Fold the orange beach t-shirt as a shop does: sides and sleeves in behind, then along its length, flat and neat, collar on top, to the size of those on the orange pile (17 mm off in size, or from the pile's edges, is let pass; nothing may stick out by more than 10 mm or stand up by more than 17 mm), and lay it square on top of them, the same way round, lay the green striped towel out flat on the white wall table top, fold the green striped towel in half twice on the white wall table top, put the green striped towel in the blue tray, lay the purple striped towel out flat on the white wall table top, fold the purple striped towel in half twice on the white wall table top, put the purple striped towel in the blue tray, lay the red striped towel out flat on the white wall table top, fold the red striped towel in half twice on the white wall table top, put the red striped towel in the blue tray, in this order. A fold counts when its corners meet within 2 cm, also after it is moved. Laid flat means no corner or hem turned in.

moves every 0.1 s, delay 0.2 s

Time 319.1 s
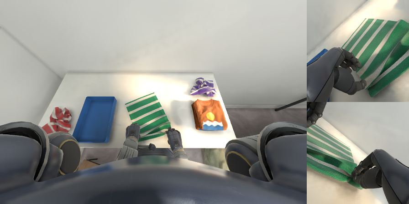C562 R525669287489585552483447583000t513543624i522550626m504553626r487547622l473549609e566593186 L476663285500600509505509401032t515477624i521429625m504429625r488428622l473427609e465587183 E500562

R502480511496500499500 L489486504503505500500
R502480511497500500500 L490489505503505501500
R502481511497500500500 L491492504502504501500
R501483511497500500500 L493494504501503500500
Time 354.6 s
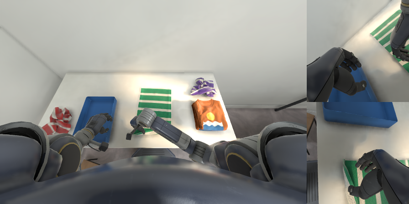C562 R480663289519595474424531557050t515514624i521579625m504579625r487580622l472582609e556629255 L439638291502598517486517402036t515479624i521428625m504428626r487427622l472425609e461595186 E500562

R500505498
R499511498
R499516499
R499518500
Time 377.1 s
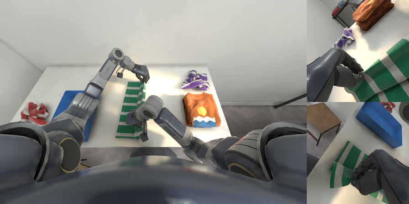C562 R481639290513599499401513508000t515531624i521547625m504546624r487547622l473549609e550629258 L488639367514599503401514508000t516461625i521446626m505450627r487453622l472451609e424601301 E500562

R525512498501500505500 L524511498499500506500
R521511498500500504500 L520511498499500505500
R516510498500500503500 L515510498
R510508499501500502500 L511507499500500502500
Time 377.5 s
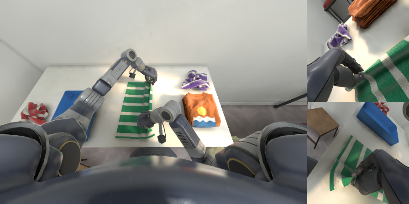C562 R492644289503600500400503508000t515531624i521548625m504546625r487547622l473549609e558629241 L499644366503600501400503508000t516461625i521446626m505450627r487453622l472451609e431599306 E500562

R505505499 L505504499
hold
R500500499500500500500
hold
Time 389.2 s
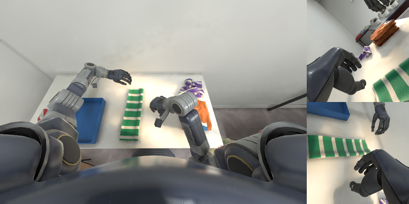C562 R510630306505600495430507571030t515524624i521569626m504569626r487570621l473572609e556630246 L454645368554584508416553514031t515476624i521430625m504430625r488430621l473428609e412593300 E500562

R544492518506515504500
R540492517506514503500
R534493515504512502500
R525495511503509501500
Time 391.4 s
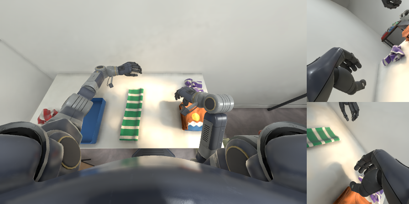C562 R538625319496600508458491590030t515524624i521569626m504569626r487570621l473572609e554629238 L476636385570563533432574501031t515476624i521430625m504430625r488430621l473428609e420601299 E500562

L512480533494474477500
L504486531491473478500
L497494527489473482500
L492502523487474486500
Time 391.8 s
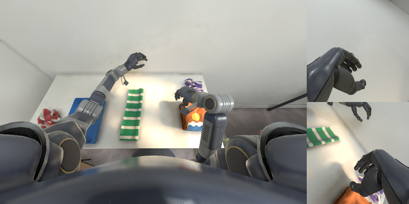C562 R538625319496600508458491590030t515524624i521569626m504569626r487570621l473572609e554629238 L485625401571542557463590480031t515476624i521430625m504430625r488430621l473428609e429608296 E500562

L489510519484476489500
L487519513481478490500
L485525507479480492500
L485526503479482497500
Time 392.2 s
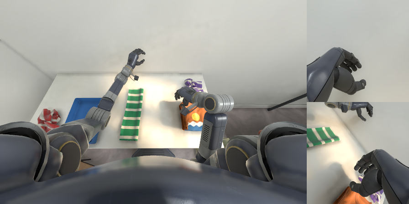C562 R538625320496600508458491590030t515524624i521569626m504569626r487570621l473572609e554629238 L482626413555541573496588453031t515476624i521430625m504430625r488430621l473428609e437615290 E500562

L485521501481485504500
L484517498482489510500
L484515494482491513500e507501499
L484515490481493513500e511502498
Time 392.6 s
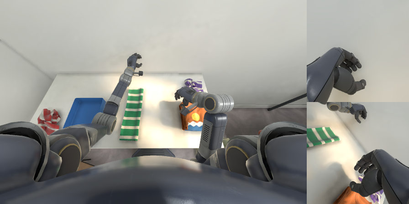C562 R538625320496600508458491590030t515524624i521569626m504569626r487570621l473572609e553629238 L475637415537561570516570430031t515476624i521430625m504430625r488430621l473428609e444619286 E500562

L488515484480496511500e510501499
L488513481481498510500e507501499
L490512478481499509500e507500499
L491511475481500508500e507500499
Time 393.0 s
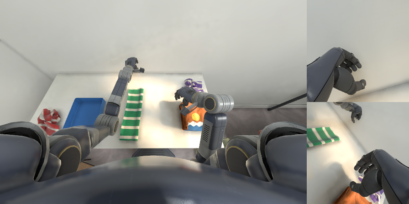C562 R538625320496600508458491590030t515524624i521569626m504569626r487570621l473572609e554629238 L468645410518584552513550414031t515476624i521430625m504430625r488430621l473428609e447620285 E500562

L493509473482502507500e506500499
L494508472483503506500e505501499
L495506472484504505500e505500500
R500499499 L496504473485504504500e505500500
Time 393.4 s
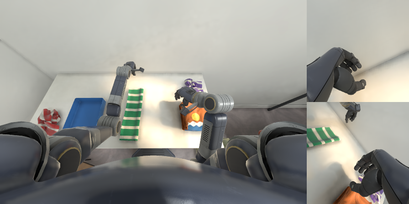C562 R538625320496600508458491590030t515524624i521569626m504569626r487570621l473572609e553629238 L463650399507596527507526404031t515476624i521430625m504430625r488430621l473428609e449620284 E500562

L498503475487504503500e504500500
L498502477489504503500e504500500
L498500480490504502500e503499501
L499499484492503501500e502499501
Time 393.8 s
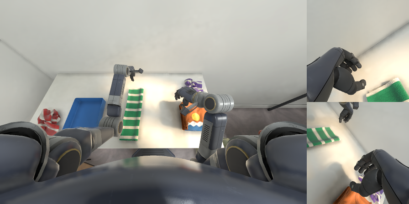C562 R538624320496600508458491590030t515524624i521569626m504569626r487570621l473572609e553629238 L462653387502600505501505400031t515476624i521430625m504430625r488430621l473428609e451621283 E500562

L500499487494502501500e502499501
L500500491496502500500e502500501
L499500495498501500500
hold
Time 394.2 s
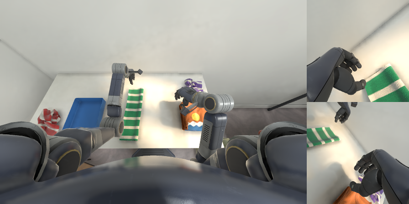C562 R538625320496600508458491590030t515524624i521569626m504569626r487570621l473572609e553629238 L461653379500600492496492400031t515476624i521430625m504430625r488430621l473428609e453621283 E500562

hold
L500499499
hold
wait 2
L499499499
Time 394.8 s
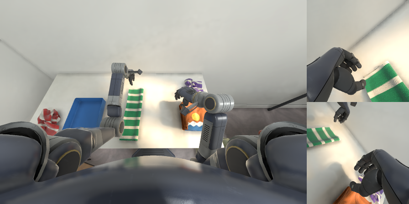C562 R538624320496600508458491590030t515524624i521569626m504569626r487570621l473572609e553629239 L461653378500600490495490401031t515476624i521430625m504430625r488430621l473428609e453621283 E500562

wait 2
L500500500t500501500i500499500m500499500r500499500l500499500
L500503500t500506500i500494500m500494500r500493500l500493500
L500507499
L500512499r500496500
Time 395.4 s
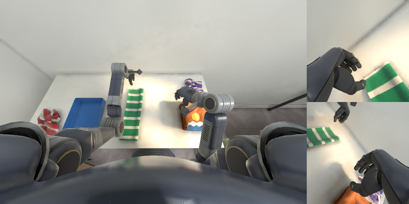C562 R538624320496600508458491590030t515524624i521569626m504569626r487570621l473572609e553629239 L461653378500600491495491401032t515477624i521430625m504429625r488429621l473428609e453621283 E500562

L500515500
L500519500
L500520500
L500519499
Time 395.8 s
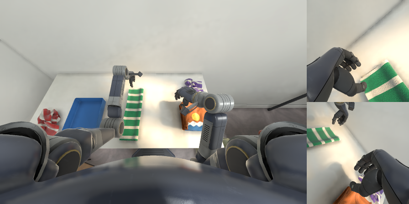C562 R538624320496600508458491590030t515524624i521569626m504569626r487570621l473572609e553629239 L461659379500600490495490401042t515482624i521425625m504424625r488424622l473422609e453621282 E500562

L500517499
L500513500
L500509500
L500504499
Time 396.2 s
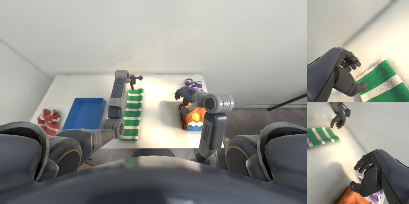C562 R538624320496600508458491590030t515524624i521569626m504569626r487570621l473572609e553629238 L461668379500600490495490401042t515482624i521424625m504424625r488424622l473422609e452622281 E500562

hold
hold
hold
L499502500t500502500i500498500m500498500r500498500l500498500
L499505500
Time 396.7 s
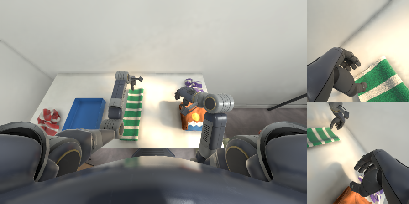C562 R538624320496600508458491590030t515524624i521569626m504569626r487570621l473572609e553629238 L461669379500600490495490401042t515482624i521424625m504424625r488424622l473422609e452622280 E500562

L499509500l500499500
L499512499
L498514499500499500500
L498515499
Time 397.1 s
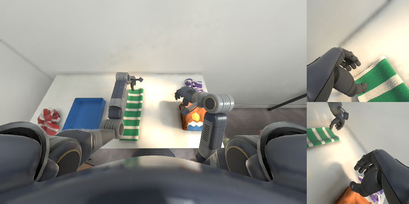C562 R538624320496600508458491590030t515524624i521569626m504569626r487570621l473572609e553629238 L461672379500600490495490401046t515483624i521423625m504422625r488422621l473420609e452622281 E500562

L498514500
L499512499
L499509499500499500500
L499507499
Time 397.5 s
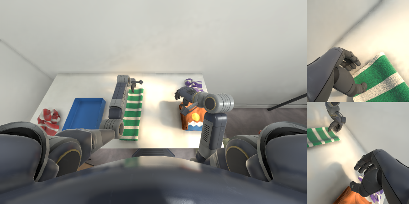C562 R538624320496600508458491590030t515524624i521569626m504569626r487570621l473572609e553629239 L460678379500600490496490401046t515483624i521423625m504422625r488422621l473420609e452622281 E500562

hold
hold
hold
L499503496t500495500i500504500m500504500r500504500l500505500
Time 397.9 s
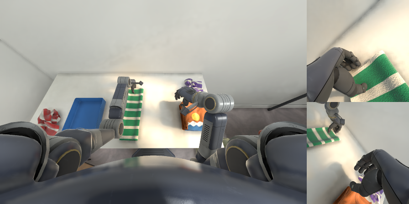C562 R538624320496600508458491590030t515524624i521569626m504569626r487570621l473572609e553629239 L459681380500600491497491400046t515484624i521424625m504423625r488422621l473420609e452622281 E500562

L499503493m500505500r500505500l500506500
L499503491t500495500i500505500m500505500r500505500l500506500
L500503491t500495500i500505500m500505500r500505500l500506500
L500502491t500496500i500505500m500505500r500505500l500505500
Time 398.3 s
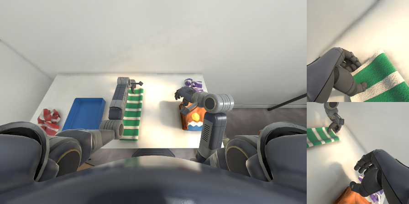C562 R538624320496600508458491590030t515524624i521569626m504569626r487570621l473572609e553629239 L459681379500600491497491400039t515481624i521426625m504427625r488426622l473425609e452622280 E500562

L500502490t500497500i500505500m500505500r500505500l500505500
L500502491t500497500i500505500m500505500r500505500l500505500
L500502491i500505500m500505500r500505500l500505500
Lt500498501i500505500m500505500r500505500l500505500
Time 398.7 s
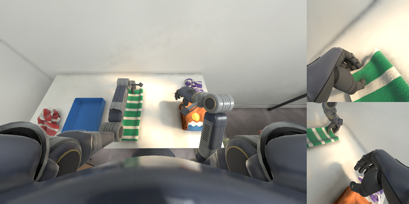C562 R538624320496600508458491590030t515524624i521569626m504569626r487570621l473572609e553629239 L459681376500600491497491400027t515474624i521432625m504432625r488432622l472432609e452623277 E500562

Lt500499501i500505500m500505500r500505500l500505500
Lt500498501i500505500m500506500r500505500l500505500
Lt500497501i500506500m500506500r500505500l500505500
Lt500496500i500506500m500506500r500505500l500505500
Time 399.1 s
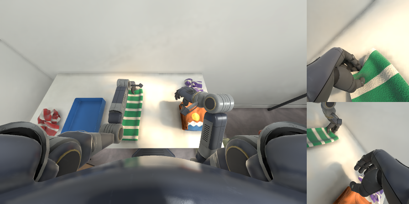C562 R538624320496600508458491590030t515524624i521569626m504569626r487570621l473572609e553629239 L459681375500600491497491401017t515470624i521438626m504439626r488439622l472438609e452624276 E500562

Lt500494500i500506500m500506500r500505500l500505500
L499503498t500493499i500507499m500507499r500505500l500505500
Lt500498499i500508499m500507499r500505500l501505500
Li500508499m500507499r500505500l501505500
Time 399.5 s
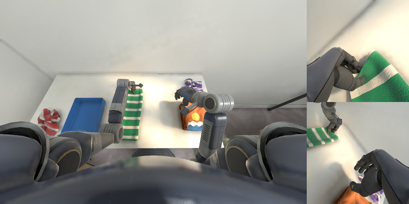C562 R538624320496600508458491590030t515524624i521569626m504569626r487570621l473572609e553629239 L459681375500600490497490401010t515469625i521443626m504445626r488445622l472445609e452624276 E500562

Li500508498m501507499r500505500
Lt501487497i499506498m501504498r500504500
Lt503472491i498512495m501506496l500501500
Lt505460483i498519491m501510494
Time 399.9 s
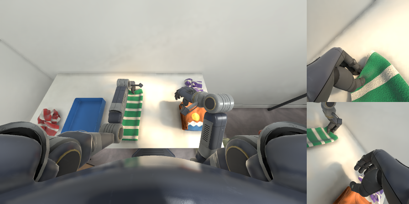C562 R538624320496600508458491590030t515524624i521569626m504569626r487570621l473572609e553629239 L459681375500600491497491400006t515471625i522449626m504450627r488451622l473450609e452624276 E500562

Lt505459480i498521489m501511493
Li499522489m501512493
L499503498
L499500497501500500500
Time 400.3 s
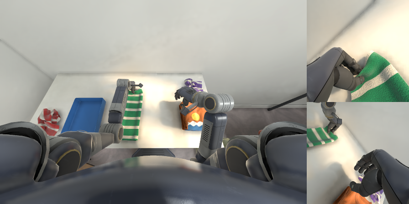C562 R538624320496600508458491590030t515524624i521569626m504569626r487570621l473572609e553629239 L459681375500600490497490401002t514466624i520448626m504450626r488453622l473451609e452624276 E500562

L499496495t506461480i498523489
L500491493502500500500
L500486493503500500500t506463481m502513493
L500483493504501500500
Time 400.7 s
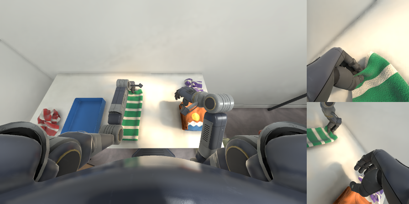C562 R538624320496600508458491590030t515524624i521569626m504569626r487570621l473572609e553629239 L459679373500600492497492400000t514463624i522447626m503450626r488453622l473451609e452625275 E500562

L500482492504501500500
L500483492503500500500
L500485494502500500500
L500489496502500500500
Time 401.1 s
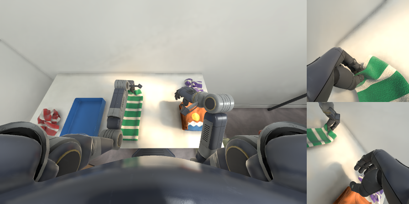C562 R538624320496600508458491590030t515524624i521569626m504569626r487570621l473572609e553629239 L459672371500600497496497400000t515463624i523447626m506449626r488453622l473451609e451626269 E500562

L500493497
L500496498
hold
hold
